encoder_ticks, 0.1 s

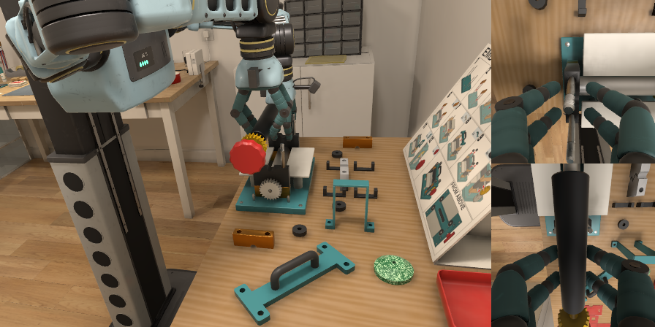R joints 109 43 -104 120 -79 83 -105, 393 -120 991, 0 0 -100, 100 -1 0, 24, tips 19 -21 130, 19 19 130, -19 19 130, -19 -20 130. L joints 79 35 -90 114 -101 89 -12, 393 79 896, -1 2 -100, -2 -100 -2, 29, tips 18 22 130, 19 -22 131, -19 -22 131, -19 22 131. Torso joints 694. Base. Camera 546 -757 1257, -26 85 -46, 96 24 -10
3286,2537,866,3408,1154,2988,848,24,19,-21,130,19,19,130,-19,19,130,-19,-20,130,2942,2442,1026,3342,896,3062,1914,29,18,22,130,19,-22,131,-19,-22,131,-19,22,131,694,0,0,2048

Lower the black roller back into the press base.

3289,2538,870,3409,1158,2991,848,9,19,3,120,19,-21,103,-19,-21,102,-19,21,104,2988,2444,1071,3357,961,3114,1921,28,18,23,130,19,-22,131,-19,-22,131,-19,22,131,695,0,0,2048
